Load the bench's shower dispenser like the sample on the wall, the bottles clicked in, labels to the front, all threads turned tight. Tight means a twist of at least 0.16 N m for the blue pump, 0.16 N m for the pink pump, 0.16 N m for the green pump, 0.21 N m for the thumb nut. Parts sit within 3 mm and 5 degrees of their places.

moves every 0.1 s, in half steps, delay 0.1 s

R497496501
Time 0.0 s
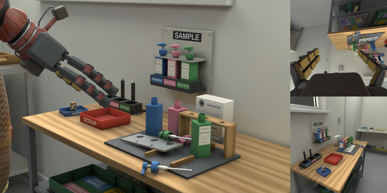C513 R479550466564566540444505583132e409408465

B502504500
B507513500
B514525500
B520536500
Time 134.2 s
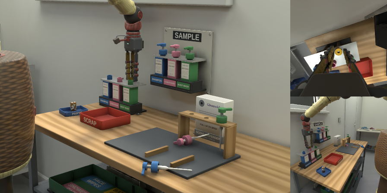C513 R487589725501600500556500417035e434473645

R499496497500394500500
R499496497500394500500
R497494497500394500500
R498494495500396500500
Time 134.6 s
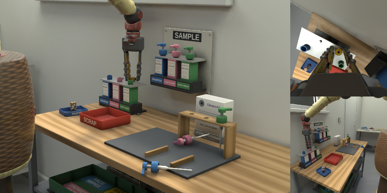C513 R487589725501600500600499493035e434473645

R498494495500414500500
R500494496502436501481
R499494497503464499500
hold
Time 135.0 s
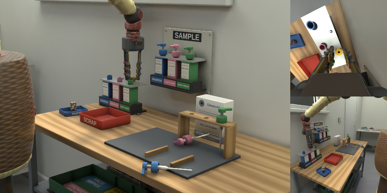C513 R487589725500600501587499549035e434472645

R497498497
hold
hold
R498496495500504500500
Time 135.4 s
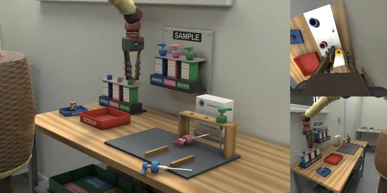C513 R487589725501600501586499550026e434472645

R498496495500524500500
R498496495500550500500
R498496495500578500500
R498496495500596500500
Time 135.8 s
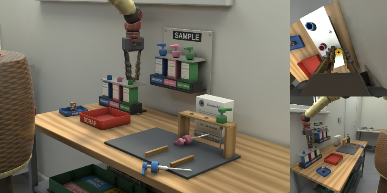C513 R487589725501600501594499533025e434472645

R498496495500604500500
R498496495500606500500
R498496495502606501500
R498496495502606501500
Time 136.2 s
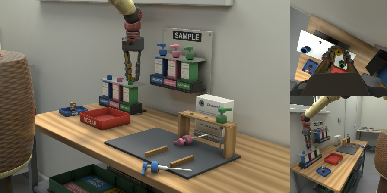C513 R487589725501600500591499459025e434473645

R498496495502606501500
R498496495500606500500
R498496495502608501500
R498496495502608501500
